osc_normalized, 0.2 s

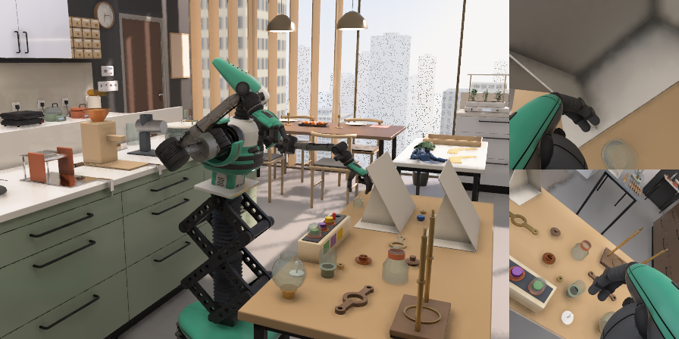R 364 -377 1177, -1 0 -100, 100 -1 -1, 64, tips 15 7 124, 24 86 126, 7 86 125, -10 41 66, -22 39 59. L 485 374 864, 0 0 -100, -100 0 0, 64, tips 15 -7 124, 24 -86 126, 6 -86 125, -10 -40 66, -22 -39 60. Base. Camera 1040 -1907 1470, -43 88 -21, 90 44 0

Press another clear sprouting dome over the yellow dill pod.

[0.000, 0.000, 0.000, 0.000, 0.000, 0.000, -0.33, 0.000, 0.000, 0.000, 0.000, 0.000, 0.000, 0.000, 0.000, 0.000, 0.000, 0.000, 0.000, 0.000, 0.000, 0.000, 0.002, -0.007, -0.140, 0.000, 0.000, 0.000, -0.33, 0.000, 0.000, 0.000, 0.000, 0.000, 0.000, 0.000, 0.000, 0.000, 0.000, 0.000, 0.000, 0.000, 0.000, 0.000, 0.000, 0.000, 0.000]
